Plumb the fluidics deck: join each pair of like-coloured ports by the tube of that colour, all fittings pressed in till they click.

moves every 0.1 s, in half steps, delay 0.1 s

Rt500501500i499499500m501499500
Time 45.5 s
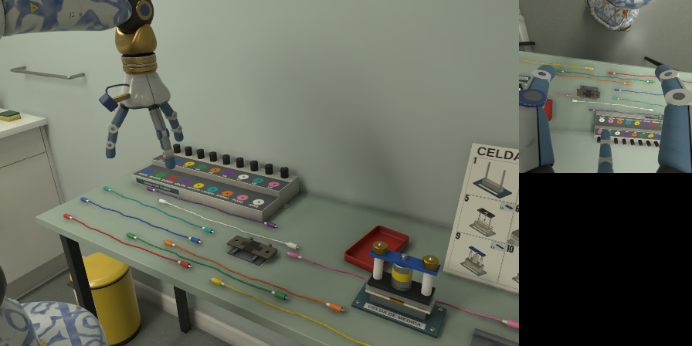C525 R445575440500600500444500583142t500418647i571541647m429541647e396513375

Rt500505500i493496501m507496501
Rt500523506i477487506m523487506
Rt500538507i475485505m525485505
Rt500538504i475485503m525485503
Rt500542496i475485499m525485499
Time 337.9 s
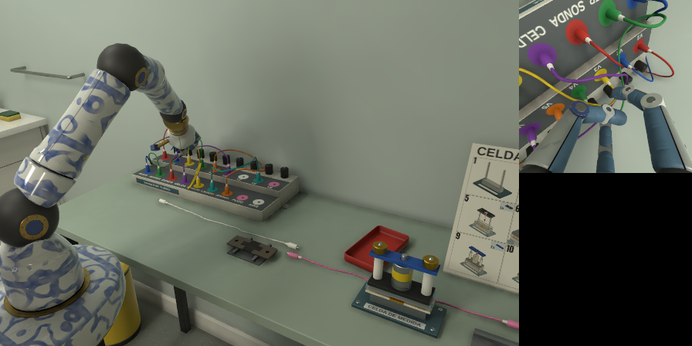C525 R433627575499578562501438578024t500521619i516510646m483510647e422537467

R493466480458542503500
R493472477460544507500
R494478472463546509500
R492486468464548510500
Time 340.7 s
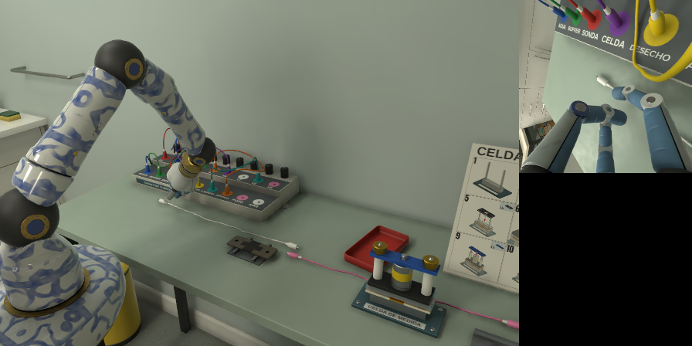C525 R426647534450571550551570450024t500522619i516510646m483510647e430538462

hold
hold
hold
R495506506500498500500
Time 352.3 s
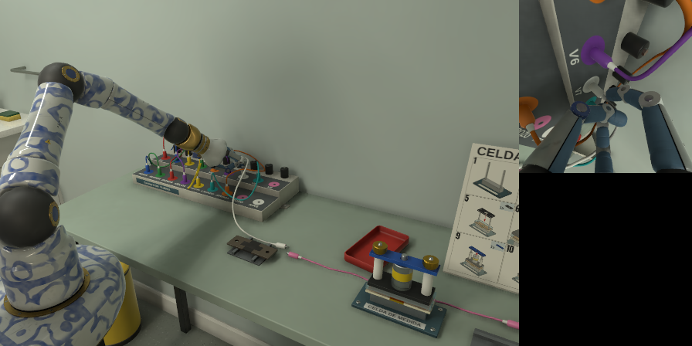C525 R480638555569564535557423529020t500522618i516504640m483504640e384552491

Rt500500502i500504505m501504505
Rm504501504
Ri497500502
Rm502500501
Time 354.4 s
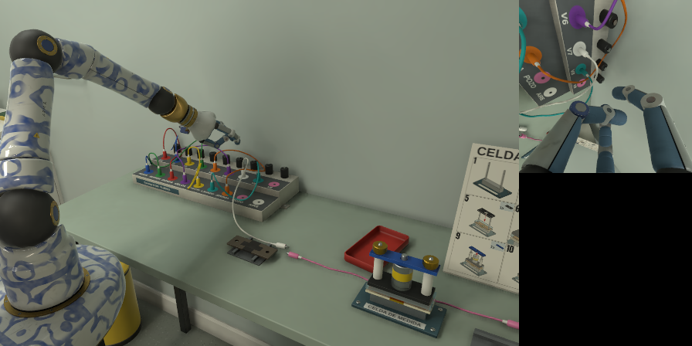C525 R474613547568564535557423529024t500522620i517510646m483509646e383532473

R500500500
B500499500
B500493500
B500481500
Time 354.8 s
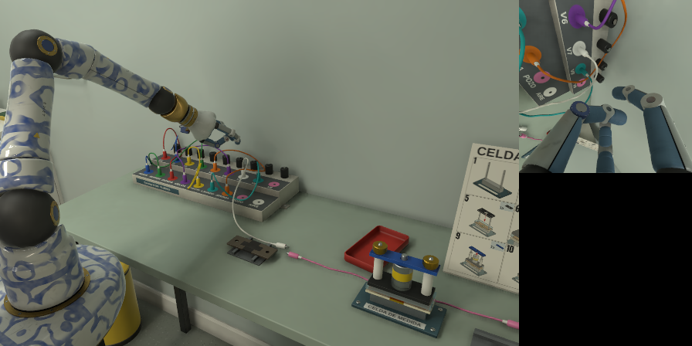C525 R475613546569564535557423529024t500522620i517510646m483509646e384532472

B499468500
B499458500
B499452500
B499451500
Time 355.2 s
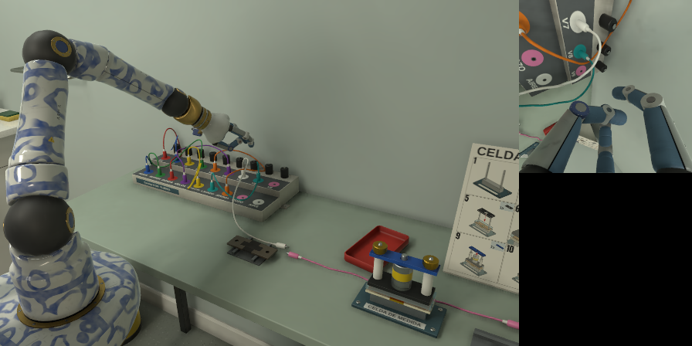C525 R489613537569564535557423529024t500522620i517510646m483509646e398532463

B499453500
B499459500
B499469500
B500482500
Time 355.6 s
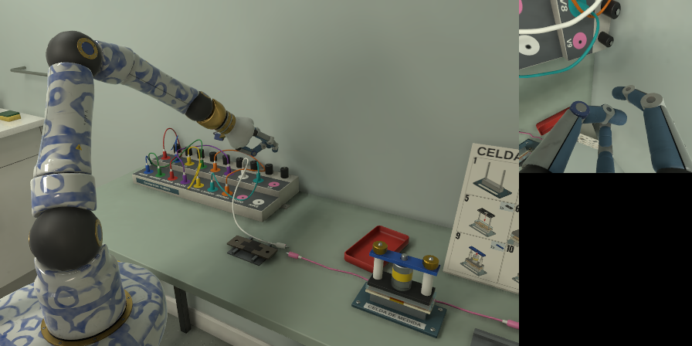C525 R504613526568564535557423529024t500522620i517510646m483509646e413532453

hold
hold
hold
hold
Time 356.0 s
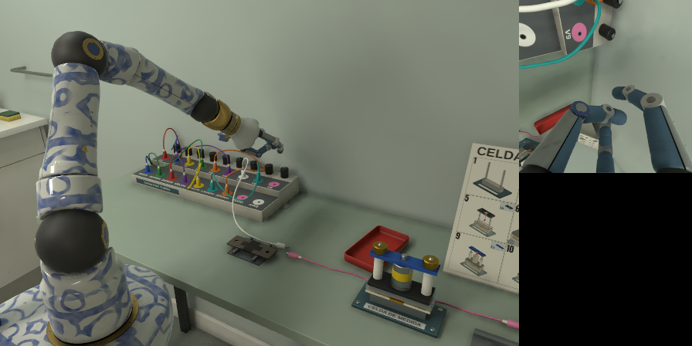C525 R505613526569564535557423529024t500522620i517510646m483509646e414532452

hold
hold
R503502492496494505500
R509504485492486514500
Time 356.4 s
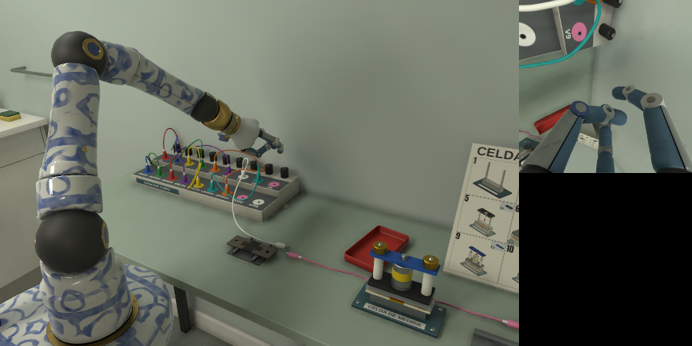C525 R505614525567565535557424531024t500522620i517510646m483509646e416531451

R518506473486476522500
R521504466481468528500e616468425
R522502461477460530500e613482425
R520502460475454529500
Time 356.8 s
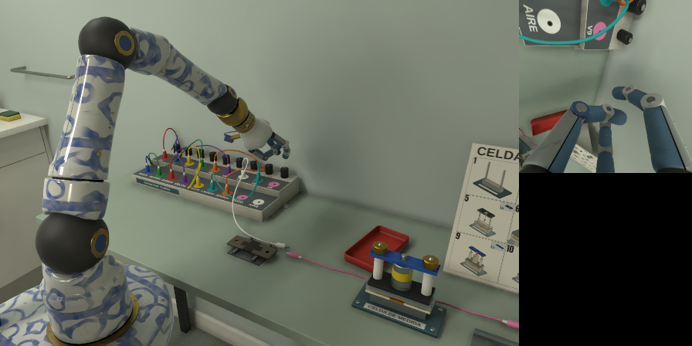C525 R509615519546580538560440553024t500522620i517510646m483509646e438525438

R523504457474450528500
R524506455473450525500
R523508454475448519500
R519512452476446515500
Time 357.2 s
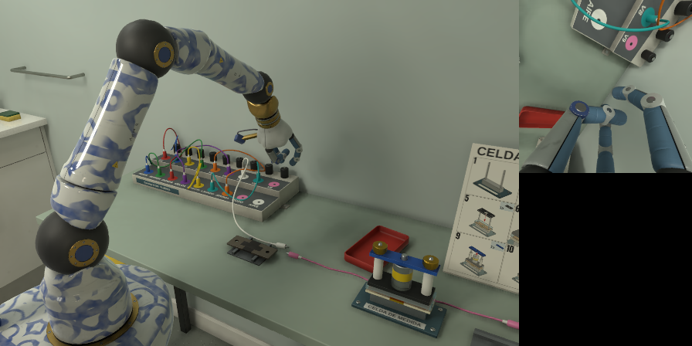C525 R512617509519593533543462582024t500522620i517510646m483509646e455528429

R518516451477446510500
R516518449478444509500
R513520447482442504500
R510522445484442501500
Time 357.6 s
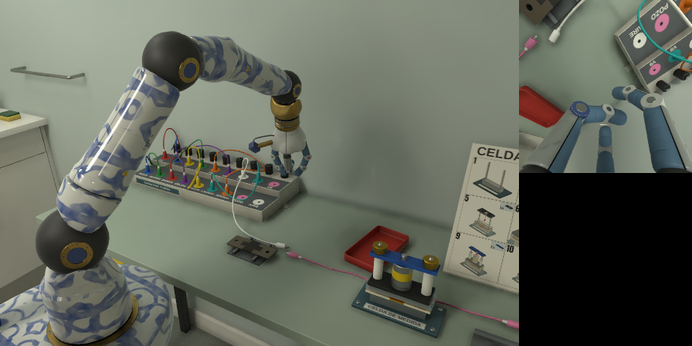C525 R515620498502597522506478597024t500522620i517510646m483509646e464532426

R504526445487444500500
R500528447488442499500
R496532449490442497500
R494532452488442496500
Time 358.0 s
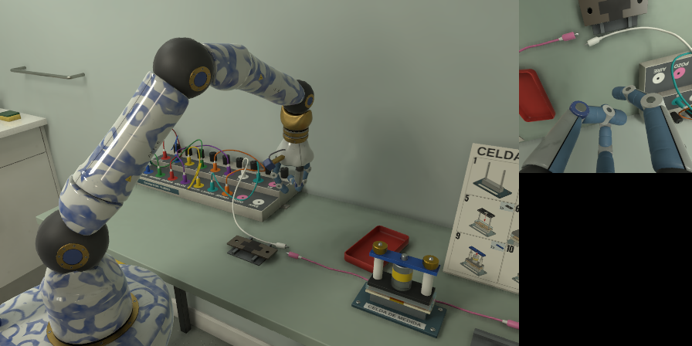C525 R515627486495599513464486592024t500522620i517510646m483509646e468534421

R490536457489442494500
R489540461488444493500
R487544467486444489500
R487546475487446487500
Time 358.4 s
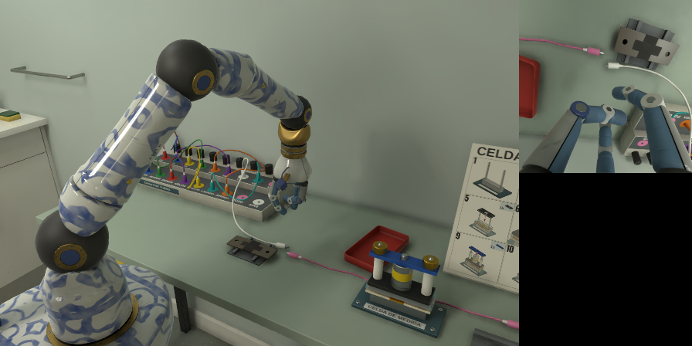C525 R513635477498600502428497569024t500522620i517510646m483509646e469534420

R485546483490454487500
R485544491491466488500
R488534496496482492500
R493522500498492496500
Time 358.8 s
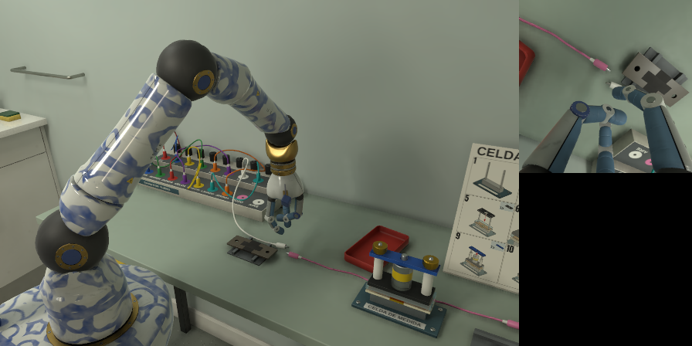C525 R510645474505600497413506548024t500522620i517510646m483509646e469535422

R497510500
hold
R498500499
hold
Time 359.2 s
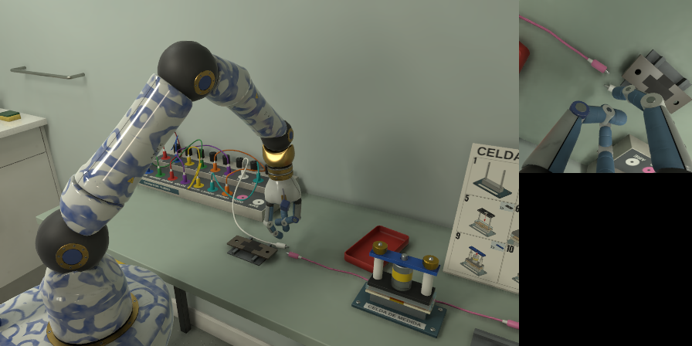C525 R509646474506600497412507547024t500522620i517510646m483509646e469535423

R500500500
R502512501
R502524501
R502534501502500501500
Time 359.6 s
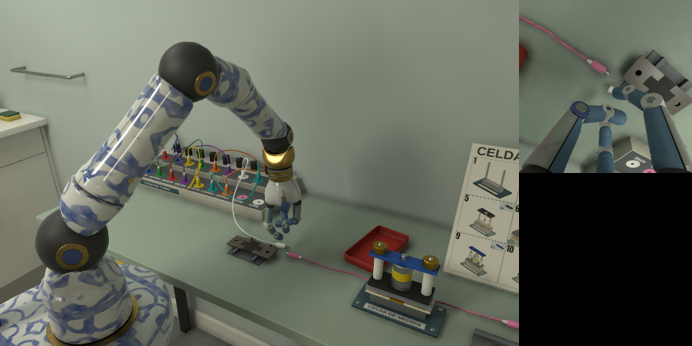C525 R510649474506600497412507547024t500522620i517510646m483509646e470536424

R500538500
R500532500502502501500
R502518501
R504508511500502497500
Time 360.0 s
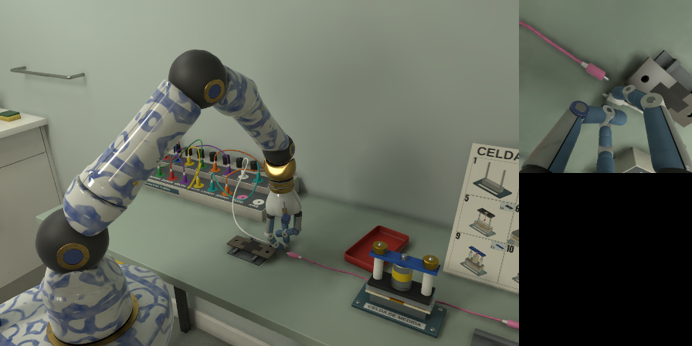C525 R510655475505600498412505548024t500522620i517510646m483509646e473539425

R503502522496504492500
R499498527494504488500
R497496523492504484500
R495496519489504481500
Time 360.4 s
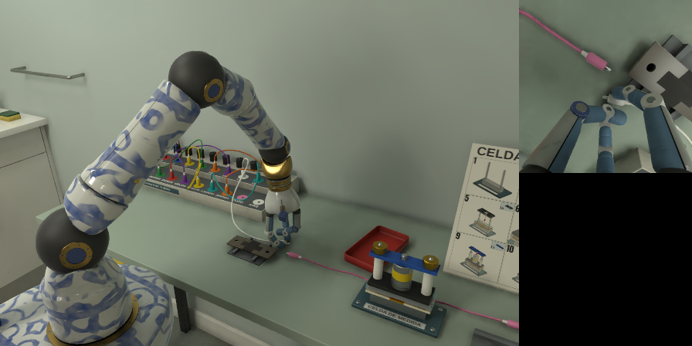C525 R510655479513599493415514550024t500522620i517510646m483509646e470540432

R494498521487504480500
R494500521487506477500
R495500519485506473500
R495498519482506471500
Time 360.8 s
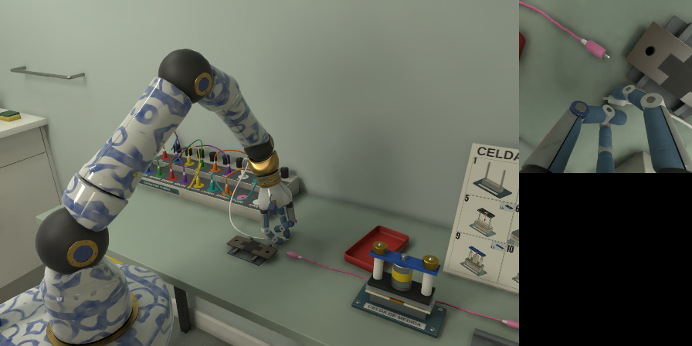C525 R510655483528594483420533551024t500522620i517510646m483509646e463541442

R494498521480506470500
R494498521480506470500
R495498519482506471500
R494500511484504475500
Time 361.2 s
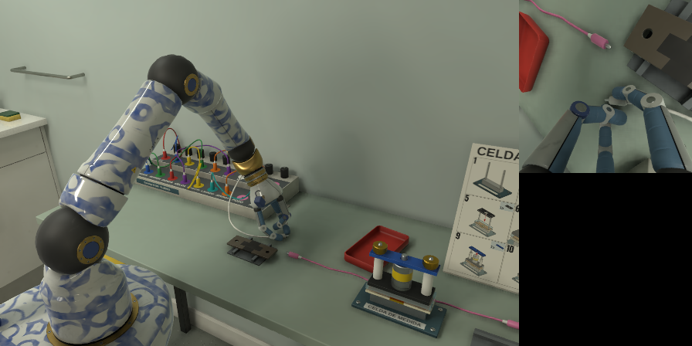C525 R509655487546583468432556548024t500522620i517510646m483509646e455546454

R494500501486502479500
R495500496486500482500
R495500496488500483500e486516522
R496500499493500490500
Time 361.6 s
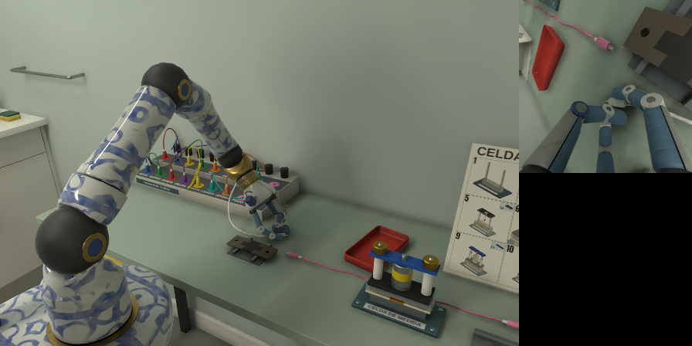C525 R509654487557572460441569542024t500522620i517510646m483509646e450550461

hold
hold
hold
R493496500504488505500
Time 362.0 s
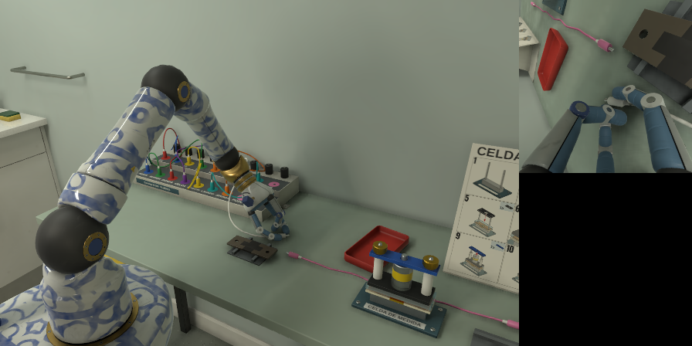C525 R508654486558571459442571541024t500522620i517510646m483509646e450551461

R488494499505476509500
R486494499506472512500
R487496500506474512500
R486502499504478511500
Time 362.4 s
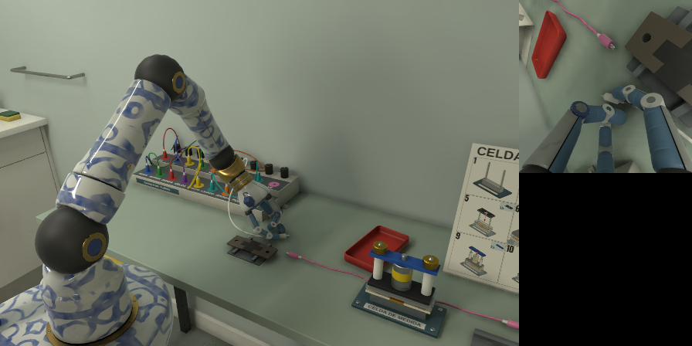C525 R506654487558577473430564532024t500522620i517510646m483509646e449543455

R484508501503484510500
R493506510501490506500
R505502516502494501500
R511500519501496498500
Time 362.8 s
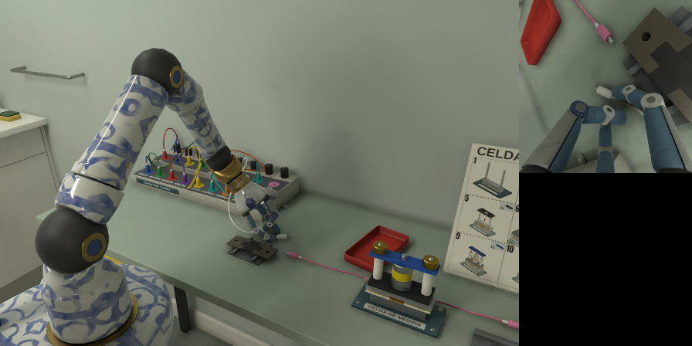C525 R504655489557579480425561527024t500522620i517510646m483509646e449542454

R510500513500496497500
R504498505499494494500
R495498496498492493500
R494498495
